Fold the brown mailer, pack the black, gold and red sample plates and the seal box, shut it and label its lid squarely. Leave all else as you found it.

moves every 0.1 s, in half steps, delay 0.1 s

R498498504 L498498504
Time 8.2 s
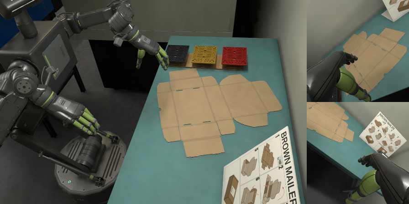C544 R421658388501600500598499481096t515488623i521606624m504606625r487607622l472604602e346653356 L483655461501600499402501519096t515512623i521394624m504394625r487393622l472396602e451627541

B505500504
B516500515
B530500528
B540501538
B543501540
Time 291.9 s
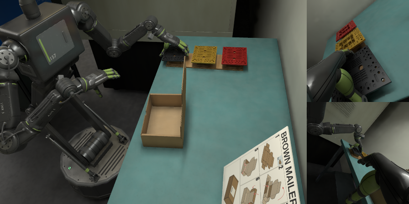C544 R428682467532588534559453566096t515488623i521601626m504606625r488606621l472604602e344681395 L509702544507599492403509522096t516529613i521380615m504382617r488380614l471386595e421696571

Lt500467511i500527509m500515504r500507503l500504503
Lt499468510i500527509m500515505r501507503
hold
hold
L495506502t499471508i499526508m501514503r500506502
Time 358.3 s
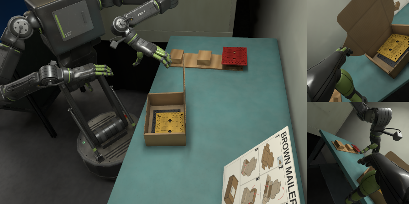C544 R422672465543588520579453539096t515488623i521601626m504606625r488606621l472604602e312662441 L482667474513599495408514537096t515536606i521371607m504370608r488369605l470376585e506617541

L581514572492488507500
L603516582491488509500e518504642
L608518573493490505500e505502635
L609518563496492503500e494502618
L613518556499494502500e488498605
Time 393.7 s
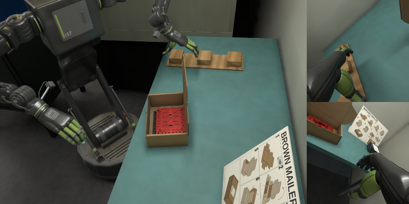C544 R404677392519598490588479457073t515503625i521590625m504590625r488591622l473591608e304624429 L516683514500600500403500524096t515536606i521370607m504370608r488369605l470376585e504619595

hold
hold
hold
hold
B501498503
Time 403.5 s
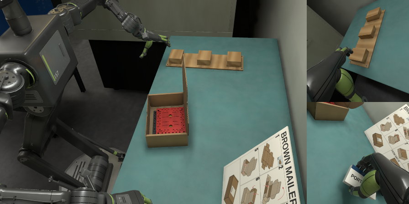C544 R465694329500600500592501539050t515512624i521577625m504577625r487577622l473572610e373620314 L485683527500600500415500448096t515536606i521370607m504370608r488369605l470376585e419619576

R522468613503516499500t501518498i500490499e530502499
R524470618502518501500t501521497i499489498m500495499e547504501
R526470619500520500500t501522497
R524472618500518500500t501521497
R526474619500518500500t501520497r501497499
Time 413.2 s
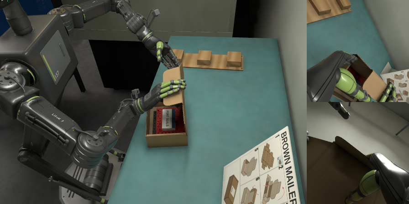C544 R509666423597523496523403499096t515488623i521610622m504606625r488607622l471608600e436651357 L502654463527531409436435459096t515512623i520394624m504393625r488393621l472396602e439624563

Ri500493502l501496502
hold
Ri501494502 Li502495498
L498498495
Li502494498
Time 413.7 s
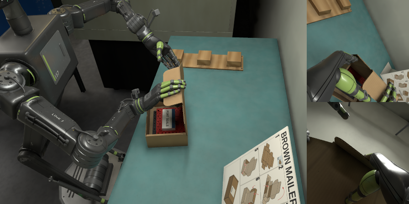C544 R509666423597523496523403499096t515488623i521606624m504606625r488607622l472601604e436651357 L502654463527531409436435459096t515512623i521397625m504393625r488393621l472396602e439624563

Ri500494502l500501499 Li501494498
Ri500493502l500502499
Ri500492502 L499500497i501495498
Ri500491502l499503498
Ri500490503l499503498 Li501497499
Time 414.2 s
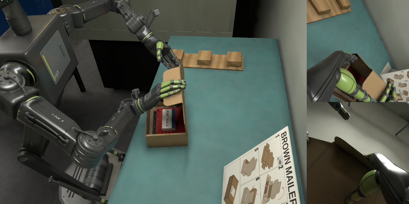C544 R509665423597523496523403499096t515488623i521605624m504606625r488607622l473602603e436651357 L502654462527531409436435459096t515512623i522393624m504393625r488393621l472396602e439624563

R491500500500500512500i499489503
R475486500500500532500i499488503l499503498
R460468498501500544500i499487503l499504498e496464466 Li500498499
R451450498502500542500i500490502e500458470
R446438498503500536500l499504498e502458476
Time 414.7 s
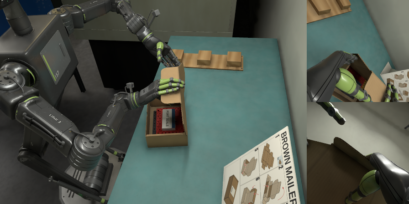C544 R504663423591541497541409498096t515488623i521597626m504606625r488607622l472603603e435647353 L502654462527531409436435459096t515513623i521393624m504393625r488393621l472396602e439624563

R447430493507498533500e500456475 Li501499500
R467434477519498529500l500499500
R497448452537500527500i500506499l500498501 Li501501500
R515462440552504526500i500512498 Li500502501
R513470439555510528500i500512497e457480449 Li499502501
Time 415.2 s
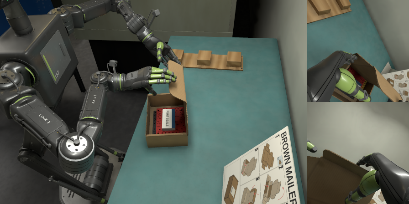C544 R495648419574567507567427486096t515488623i521593627m504606625r488607622l472605601e432637343 L502654462527531409436435459096t515513623i522392623m504393625r488393621l472396602e439624563

R507476442554516527500i500507498e466482463
R502480446554520527500e467490468
R498492451554520527500i500502500e465496469
R497498452552518526500
R497506455554514527500
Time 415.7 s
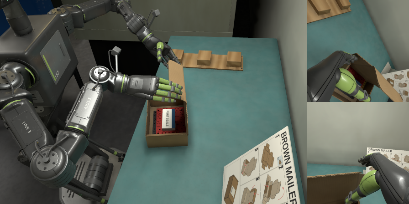C544 R496643405559573535576464446096t515488623i521606624m504606625r488607622l472605602e422633332 L502654462527531409436435459096t515513623i521394624m504393625r488393621l472396602e439624563

R499514456555510528500
R503520458555508528500
R505526462555506528500
R507530467555502528500
R510532474554500530500e466498483
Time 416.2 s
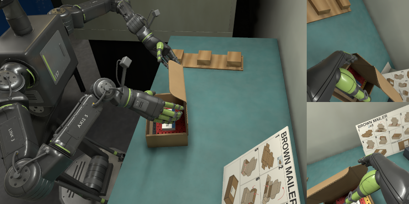C544 R497647395546560565573517434096t515488623i521604625m504606625r488607622l472605602e409634324 L502654462527531409436435459096t515513623i521394624m504393625r488393621l472396602e439624563

R512532479554500530500
R511530483552502531500
R508522490539502524500
R502508496519502511500
hold
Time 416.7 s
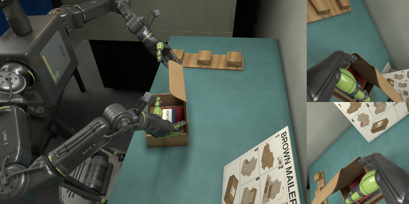C544 R500654390534533588562563453096t515488623i521604625m504606625r488607622l472605602e403636322 L502654462527531409436435459096t515513623i521394624m504393625r488393621l472396602e439624563

R496498503
hold
Lt521484500i502489495m500485496r498483493l496493495
Lt523475502i503492497m500481494r497482492l495495497
Lt519459500i503492496m500481493r497482491l495495497
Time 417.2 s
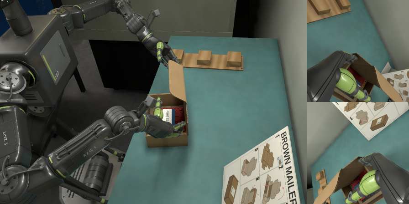C544 R499655390534532588561565453096t515488623i521604625m504606625r488607622l472605602e402636322 L502654462527531409436435459096t520509624i521392623m504389624r487389620l471395602e439624563

Lt512458495i504493496m500482491r497483489l496495496
Lt508460490i504493496m500485492r498484488l498495496
Lt506471489i503493495m500488493r498486487l498495496
Lt505484492i502493495m501492495l498495496
Lt505493496i500492494m501494496l498495495
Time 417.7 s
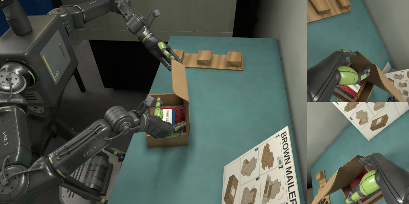C544 R499655390534532588561564453096t515488623i521604625m504606625r488607622l472605602e402636322 L502654462527531409436435459065t545450617i526381617m504360612r483359602l466388597e439624563

Lt510498495i498487490m500495496l498495495
Lt509499496i497484488m500495497l498495495
Li499485487m500496498l499495495
Li502490489m500496498l498495495
Lt502500499m500496496l498496495
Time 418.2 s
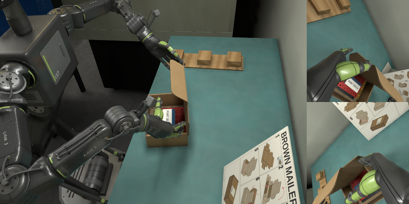C544 R500655390534532588561565453096t515488623i521604625m504606625r488607622l472605602e402636322 L502654462527531409436435459072t557443609i524360602m504351606r482356598l463381590e439624563

Lt502501500i502496495l498496495
Lt503501500i501496495
L496498503
Lt503501500i500499498
Lt503502500
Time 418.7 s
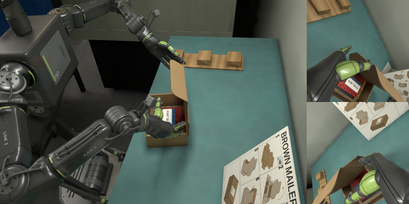C544 R500655390534532588561565453096t515488623i521604625m504606625r488607622l472605602e402636322 L502654462527531409436435459078t560444609i527355596m504347602r482356598l461376584e439624563

Lt502501500
L499498502t502501499i500497496
Rt512505501i501509496m500510499r499510497l498504498 Lt501500499
Rt523517501i502508497m500519494r497518492l495510492 Lt501499498
Rt521528501i503508496m500519493r496518491l494507495 Lt500497498i501498498
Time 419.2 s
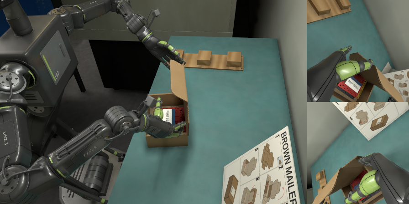C544 R500655390534532588561565453096t518489624i521605624m504609625r488610621l471606601e402636322 L502654462527531409436435459079t564445608i526356597m504347602r482356598l461375584e439624563

Rt514542498i502508496m500519491r497517489l496505496
Rt508543493i502508496m500517491r498516488l497505496 Lt500498498i500500499
Rt505539489i501508496m500513492r498515488l498505495 L497498501t501499499i500502502
Rt505524491i501508496m500510494r499511490l498505495 Lt501499499
Rt505512494i501508496m500507496l498505495 Lt502500499
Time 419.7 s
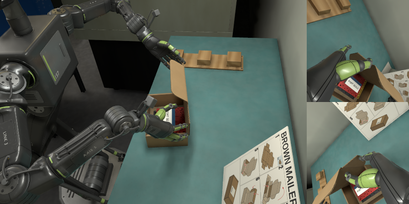C544 R499655390534532588561565453068t543544619i524614621m504639612r483639603l465615594e402636322 L502654462527531409436435459076t564442606i527355595m504347602r482356598l461375584e439624563

Rt505505497i501507496m500505497 Lt502501499
Rt510502495i501507495m500505496l498505495 Lt503501499
Rt510501496i501507495m500505496l498504495
Rt506501497i501507495m501505496l498504495
Ri501507495m501504497l499504495 Lt502500499
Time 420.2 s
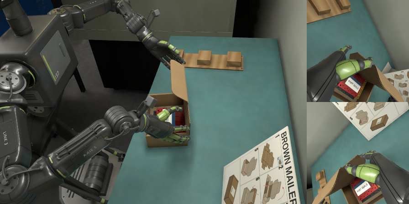C544 R500655390534532588561565453064t555557610i525623616m504649605r483645598l463621588e402636322 L502654462527531409436435459076t568443604i527356597m504347602r482356598l461375584e439624563

Rt502500499i501507495m500502498l499503496
Ri501507495 Lt502500499
R496498503t502499500i500507495 Lt502500499
Rt503499500i500506494
R498498504i500506494 Lt502500499
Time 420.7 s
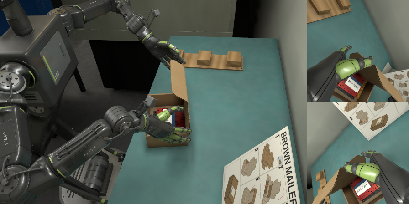C544 R499655390534532588561564453071t559557609i526632609m504653602r483645598l461623585e402636322 L502654462527531409436435459076t570443603i527356597m504347602r482356598l461375584e439624563

Rt503498500i501508491 Lt501499499
Rt503498500i501508491 Lt501499499
Rt502499500 Lt501499499
R511498506500498500500t502500499 L509498496t501499499
R535498515t502500499 L533498486500498500500t501499499e526494478
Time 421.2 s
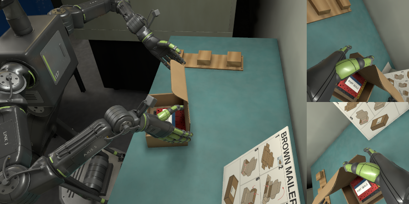C544 R500655391534532588561564453079t563554609i526643597m504653602r483645598l461624585e403636322 L502654462527531409436435459075t572442602i527356597m504347602r482356598l461375584e439624563

R546496525500498504500t501501499 L543496476500498504500t501499498
R538490530499498513500t501502498 L537490470501498514500
R522484535501498523500 L520484468501498523500t501499498
R501480539502500529500t500502498 L500478463500500530500t500498498
R488478542503498531500t500502498 L488476459497504530500
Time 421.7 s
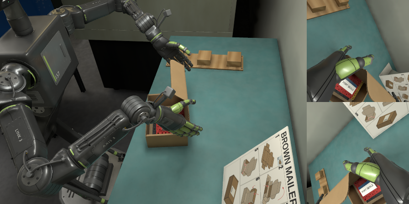C544 R509653397529534589555571455077t565557607i527643597m504653602r483646596l461624585e416637329 L511653456525534409443429458074t574441599i527356597m504347602r482354596l461375584e447621555

R482478545508496532500t501502498r499494508 L479476454493506530500t501498498r500507509
R484480541510496524500r500487516 L480480462492504523500
R490486531t502501499r503487516 L487486474493504512500m499500501r503510514
R496498511504498502500t502500499r504488513 Lt502500499r504513514
Rt503498500r505491508 Lr504513512
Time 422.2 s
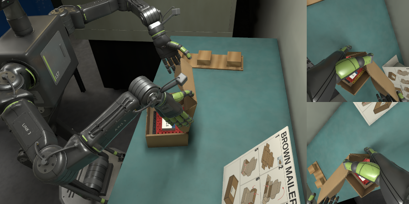C544 R506649405520537591538583458075t566559604i527643597m504653602r481643600l461624585e424634334 L507649448515537408460417460071t575438596i527356597m504346601r482355597l461375584e453618547

Rt503498500r504494505l498504494 Lr502508508l500499499
Rt503498499r501498501 Lr499504503l498497495
Rt503499499r497504496l498504494 Lr497499498l497497494
R489496508505498503500t502500499r494507492l501499501 L489496494496500503500t499501501r495495493l498497496
R476496514506498510500t501501499r492507491l502497504 L476494489493502508500t497501502r494492489l500498497
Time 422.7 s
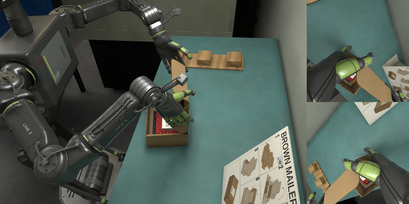C544 R506649406519537591538583459077t571557603i527643597m504653602r485642600l459628579e424634334 L507649448514537408460417461071t577438596i527356597m504346602r483359601l459374581e453618547

R469496519507498513500t501501499r492506492l503495507e498496499 L466496488492502510500t497501503r495493490l502499499
R465498522507498508500r494501498l504493508 L465498490493502508500t496501503r497499499l503503504
R464500519504498500500t501501498r497493509l503493508 L464500487495502502500r500505508l504505507
R465504517505500496500r502488516l500498502 L464504487495502497500t498501502r502504508
R472502514505500496500t500502498r503487516l497503497 L470504488496500495500r502506509l502504505
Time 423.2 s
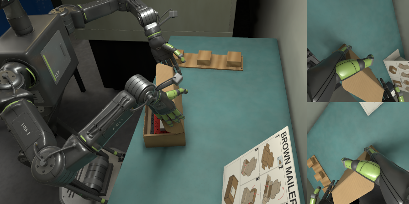C544 R499649410515534593534587463076t572558602i527643597m504653601r479652587l462619589e423634333 L500649445511533406464413465073t572440600i527356597m504346602r481348587l461376583e452619548

R483502511504498497500t500502498m499499502r504487516l495508490 Lt501501500m500501500r501510513l500503503
Rt500502498m497497504r504487516l494510487 Lt502501499m498500499r500513516l498502501
Rm496496505r502487516l496509487 Lt503501500m496501500r499513516l496498497
Rt501501499m494494506r500487516l499508488 Lt502501500m495503503r497514516l495493492
Rt501501499m493494506r497486516l506504495 L496498495t502501499m496505505r496514516l495490487
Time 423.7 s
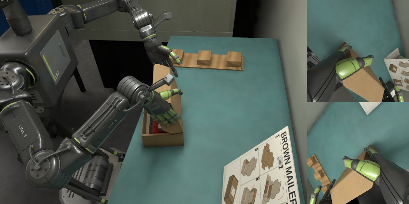C544 R495650410516534593536585462073t573561598i527643597m506654601r484651589l455626580e420634331 L497649444512533406462414465075t573441600i527356597m505345599r483349589l460382590e452619549

Rt502500499m493495505r497486514l508501499 Lt502501499m497506507r494514516l499491487
Rt502500499l505496507 Lt502500499m498506507r493514516l505495494
R497496505t502499499m499497504r500495504l501494509 L493498492495502502500t500498499m500506508r492515516l509495493
R497496505504500500500t502500499m505498502r503503496 L493498492t500498499m502506507r491515516l511495492
Rm510498502r505508491 Lt500498499m503504505r490515516
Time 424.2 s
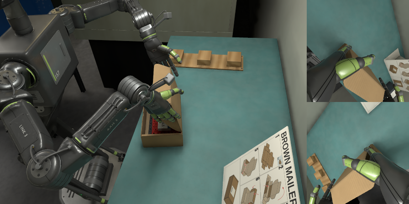C544 R495650411516533593536586463072t575561597i527643597m499653603r480637606l462626581e420635331 L497649444512534407462415464074t576442599i527356597m503348603r483350591l458374581e452619549

Rm513499500r506511487 Lt501499499m504501502r488515515
Rm513496502r504513484l500499501 Lt501499498m502499498
Rt499499501m511494505r499504496 Lm500494492l502496493
Rt498499502m504490511r496497505 Lt501499498m497494492l500496494
R497496501502498496500t497499502m497491511l499499501 L491502495t500498498m496494492l497497494
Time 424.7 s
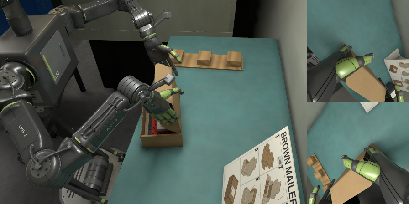C544 R495650411516533593535586463074t576561597i527643597m511656597r486652588l462624585e420635331 L497649444512534407461415464072t577439597i527356597m507349605r484350591l462373580e452619549

R489496491498500495500t497500502m491493509l497498502 L483502502496500498500m498494492l496497494
R477498483496502491500t497500502m486493509l499499501 L474502511500498496500t500498498m500497495r488515515l496497494
R470498479494504490500m485493507 L469502515503498495500t501499499m501499499r489516515l499497494
R471498482493504492500t499499501m489495505l502501499 L471502511503498495500t500500499m501504504r493516514l502496494
R480500496494502494500t501499500m498503496 L478502499502498496500t498500501r499514513l506496495
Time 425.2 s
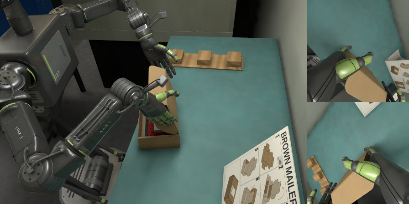C544 R492651408520536591538583459071t572560600i527643597m498650607r483647596l460622586e416634328 L494650446515537408458418461072t577437594i527356597m504343598r477356597l455373579e451618551

R489500512497502496500t502499499m508507493 L486502488500498500500t497501503r504510510l510496495
R495500522m515506493 L490500476t495501503r508506507l511498498e513494484
R495500522t502500499m509503495l499499501 L492498473t495502504r508503504l510501502
R495498513m504501498l498498503 Lt496502503r504500501l508503504
Rt502500499m500496504r498502497 Lt496501502r496498499l508504506
